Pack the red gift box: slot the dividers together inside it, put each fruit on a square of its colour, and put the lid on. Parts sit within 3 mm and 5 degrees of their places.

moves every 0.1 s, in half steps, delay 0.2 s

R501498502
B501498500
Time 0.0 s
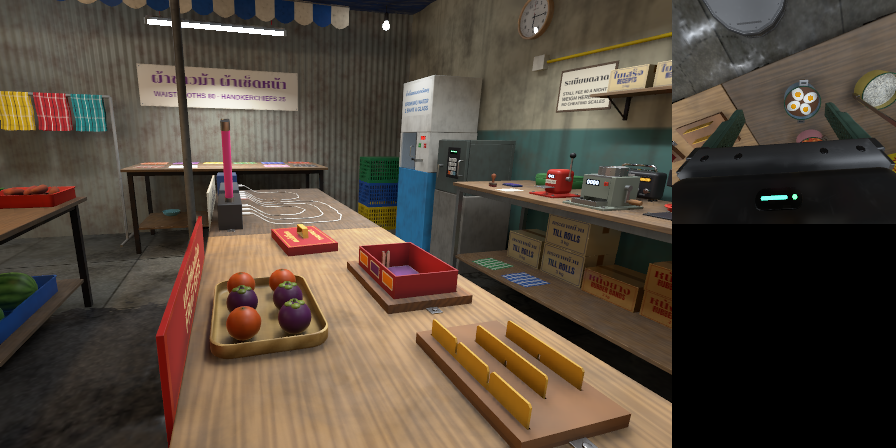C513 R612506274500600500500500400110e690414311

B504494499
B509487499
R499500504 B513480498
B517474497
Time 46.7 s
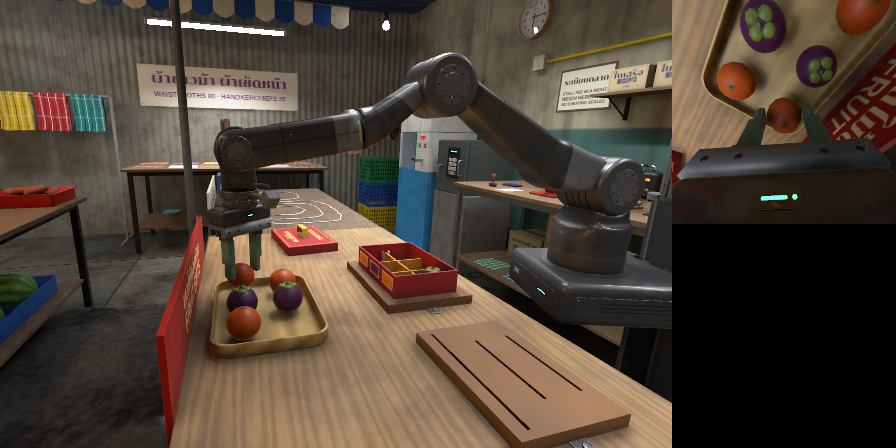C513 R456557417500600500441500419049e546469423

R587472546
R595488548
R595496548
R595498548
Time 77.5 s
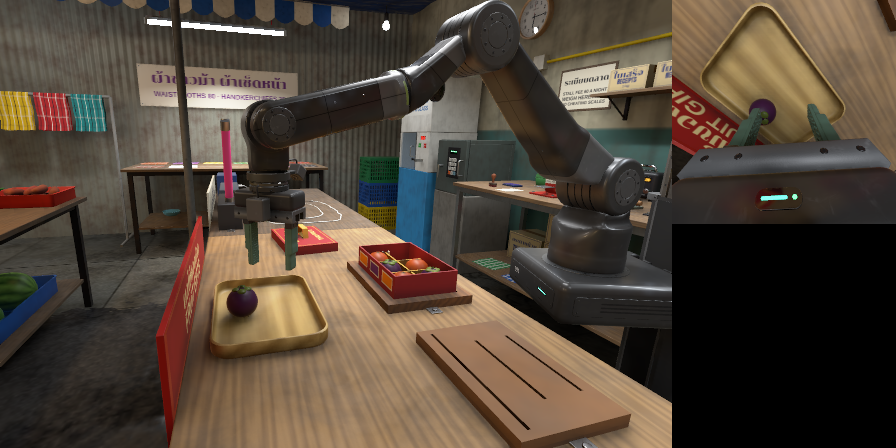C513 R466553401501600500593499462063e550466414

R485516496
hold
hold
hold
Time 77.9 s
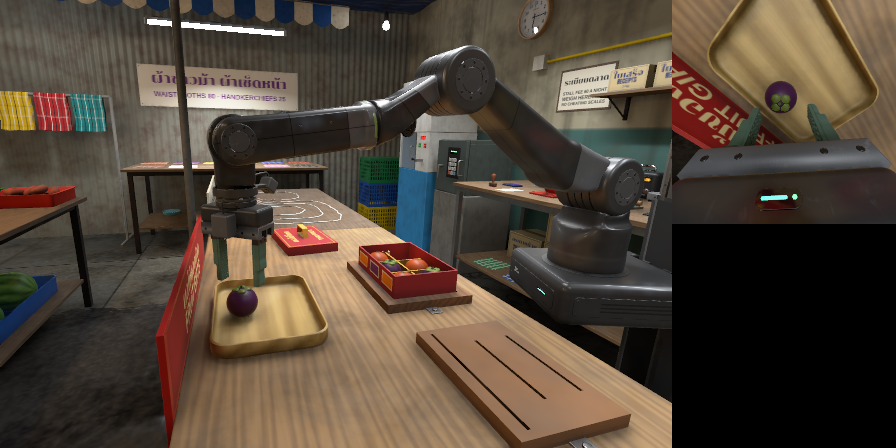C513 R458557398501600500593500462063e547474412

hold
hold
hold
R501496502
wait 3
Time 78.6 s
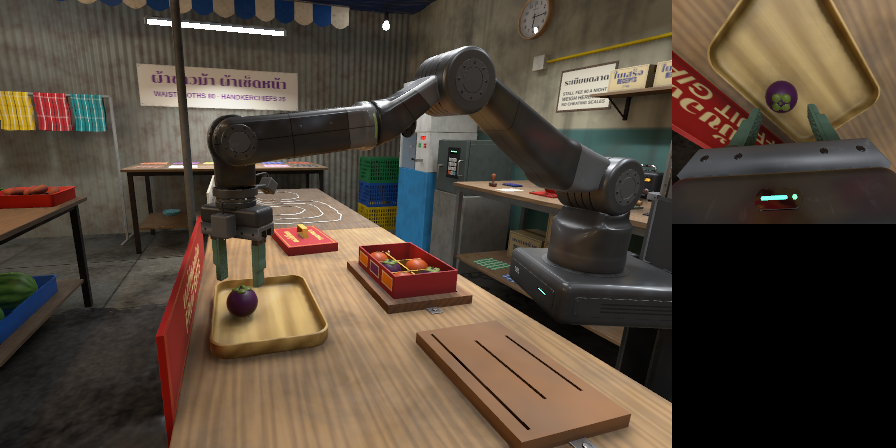C513 R458557398500600500593500462063e547474412

R499516502
R498534501
R499540502
R499532502
R501516502
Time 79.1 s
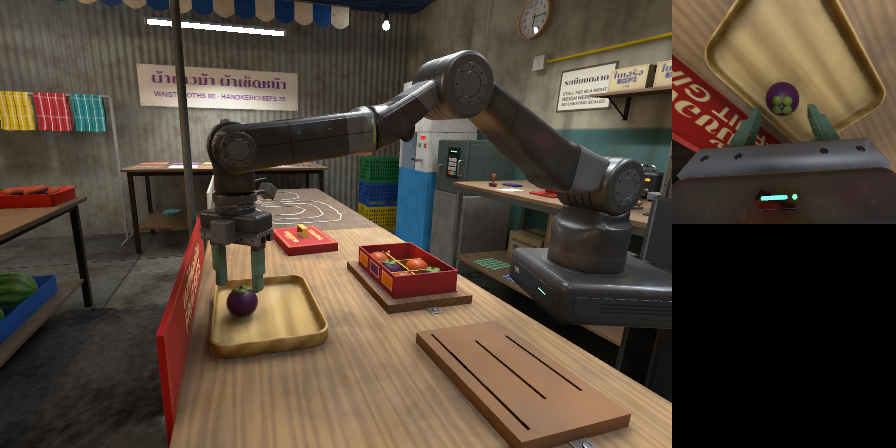C513 R457563398500600500593500462063e545478412

hold
hold
R501498502499500502497
hold
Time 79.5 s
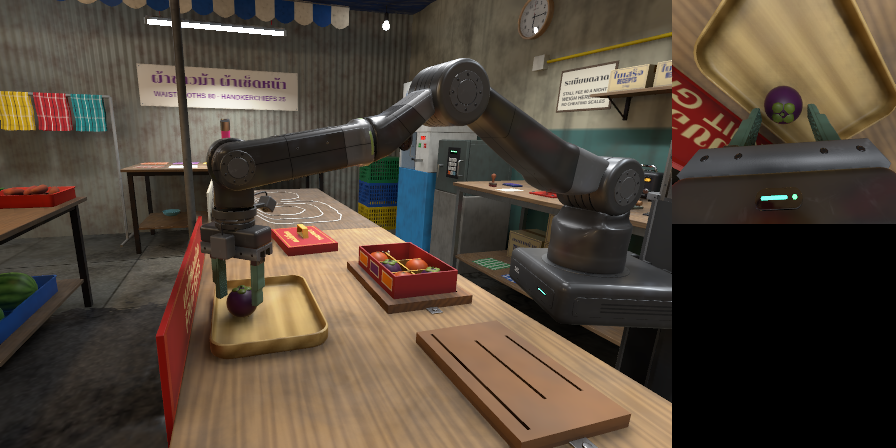C513 R457566398500600500593500462063e545479412

hold
hold
R502498501500500500497
hold
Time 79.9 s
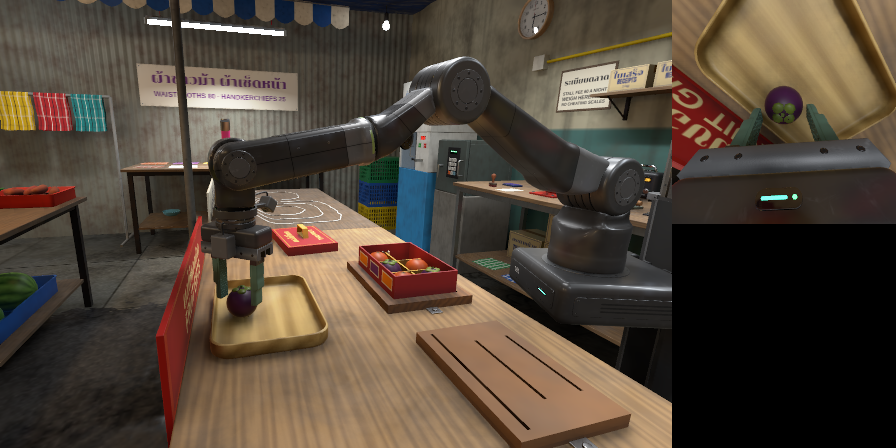C513 R457566398499600500593501462060e545478412

R504498501500500500497
hold
R501498502500500500497
hold
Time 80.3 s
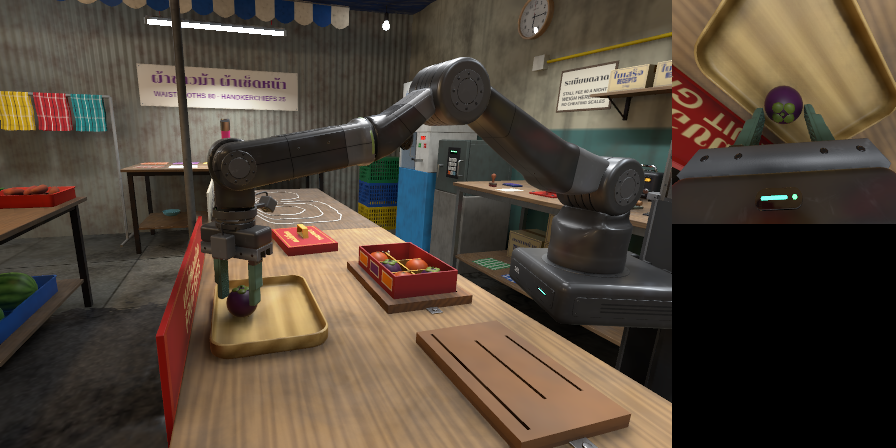C513 R457566398500600500593500462054e545478412

R501498502500500500497
hold
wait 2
R502470501
R505442503
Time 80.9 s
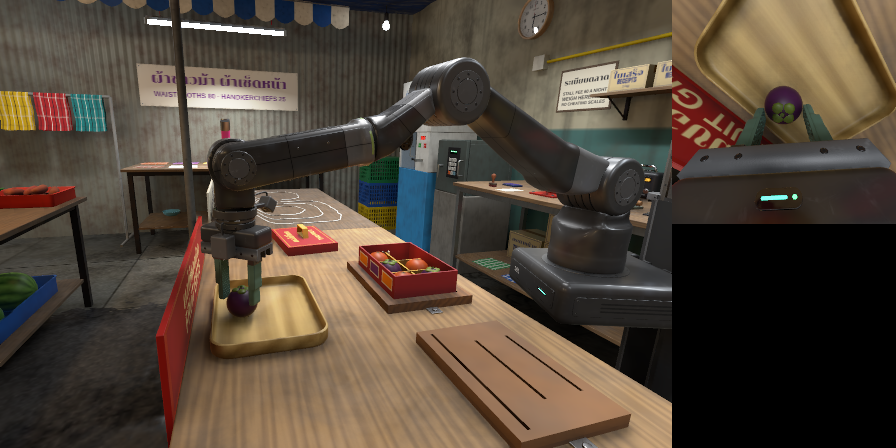C513 R457565398500600500593500462051e545478412

R519420513
R536418526
R557436542
R574464555
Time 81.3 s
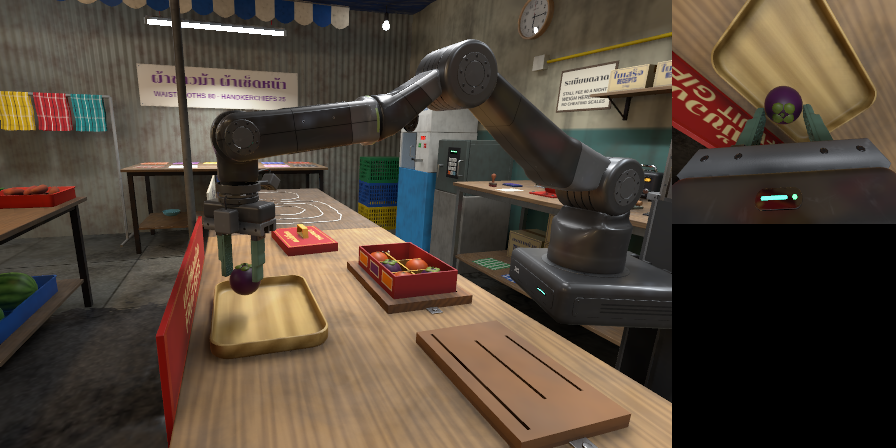C513 R463549402499600500593501462051e550467414

R581484559
R583494560
R585498562
R587498563
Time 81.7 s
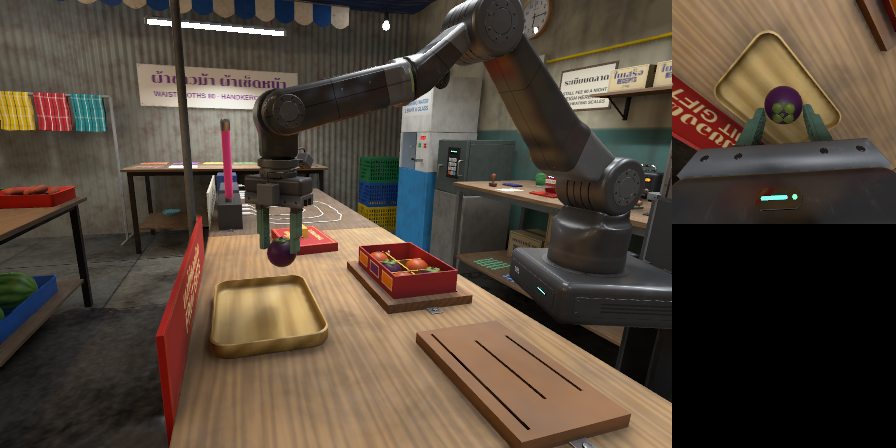C513 R478547413499600500593501462051e562448422

R585498560
R585498560
R585496560
R585496562
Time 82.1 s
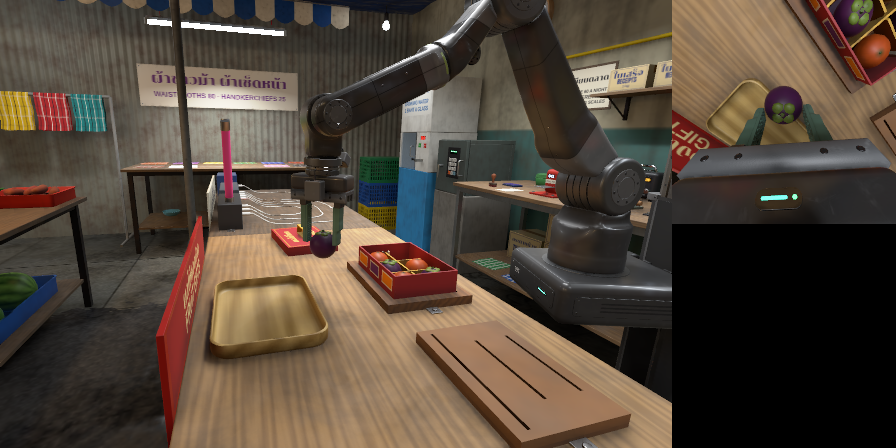C513 R499547428499600500593501462051e573435429

R585498562
R583498560
R583498560
R585498560
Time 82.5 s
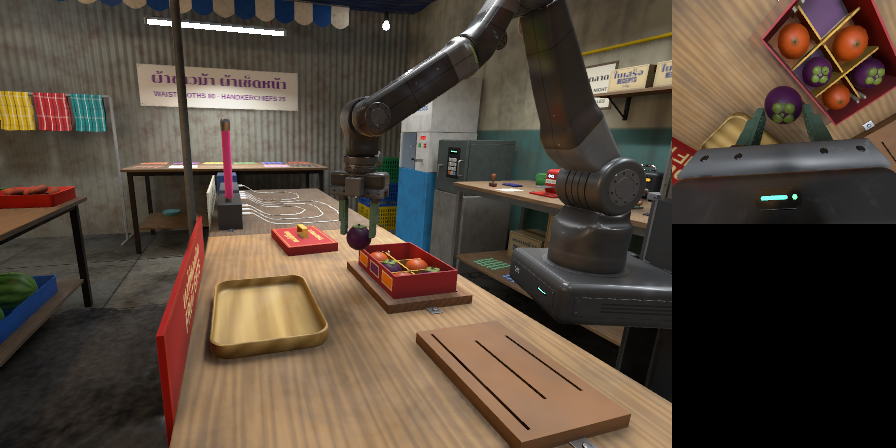C513 R515547439499600500593501462051e585426436

R585500560
R579502559
R562508546
R544514530
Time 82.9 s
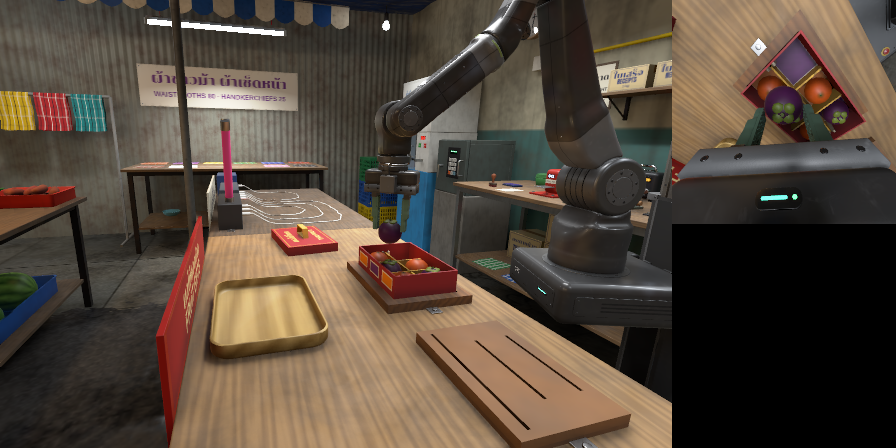C513 R533547452499600500593501462051e595420442

R523510515
hold
hold
hold
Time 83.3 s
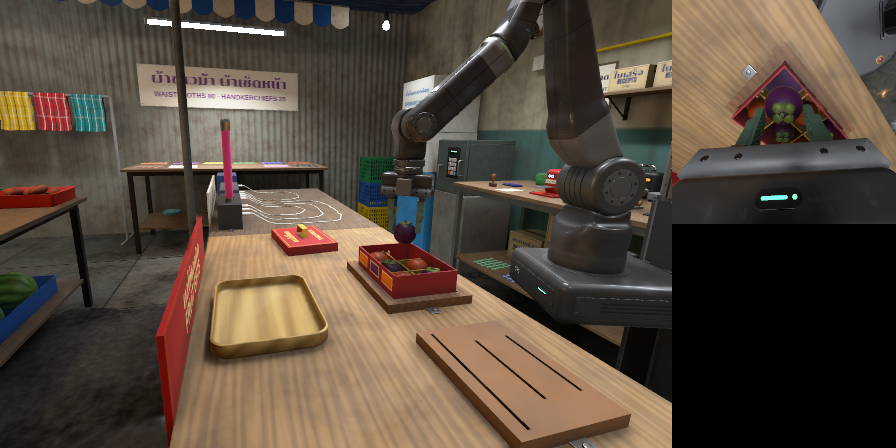C513 R539549457500600500593500462051e597419443

hold
hold
R500500500
hold
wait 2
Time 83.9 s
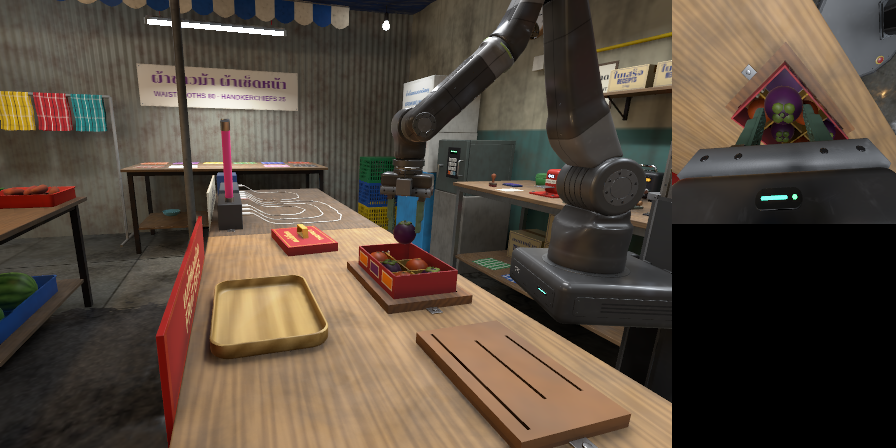C513 R539549456500600500593500462051e597420443

R502512499
R502526499
R502540499
R502548501
